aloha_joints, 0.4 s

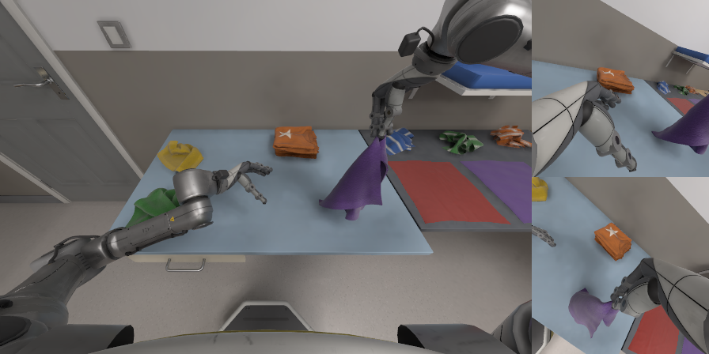R joints 75 82 -45 129 97 -94 61, 506 -282 1089, -34 -4 -94, 94 8 -34, 0, tips 17 43 135, 27 55 136, 5 53 135, -11 52 131. L joints 27 43 -50 136 23 -52 97, 500 0 893, -7 -82 -57, -100 9 -1, 104, tips 9 10 133, 25 -113 135, 6 -112 135, -11 -113 131. Torso joints 642. Base. Head 0 48. Camera 127 2 1339, 67 0 -74, 0 -100 0
[0.469, 0.747, -0.867, 2.372, 0.399, -0.900, 1.700, 1.00, 0.009, 0.010, 0.133, 0.025, -0.113, 0.135, 0.006, -0.112, 0.135, -0.011, -0.113, 0.131, 1.306, 1.424, -0.786, 2.257, 1.697, -1.648, 1.070, 0.00, 0.017, 0.043, 0.135, 0.027, 0.055, 0.136, 0.005, 0.053, 0.135, -0.011, 0.052, 0.131, 0.642, 0.000, 0.000, 0.000, -0.001, 0.837]

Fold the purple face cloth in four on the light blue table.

[0.466, 0.748, -0.867, 2.381, 0.395, -0.905, 1.702, 1.00, 0.009, 0.010, 0.133, 0.025, -0.113, 0.135, 0.006, -0.113, 0.135, -0.011, -0.114, 0.131, 1.308, 1.430, -0.782, 2.264, 1.704, -1.648, 1.074, 0.00, 0.023, 0.085, 0.111, 0.019, 0.030, 0.123, 0.005, 0.042, 0.128, -0.011, 0.052, 0.131, 0.642, 0.001, -0.001, 0.000, -0.001, 0.837]
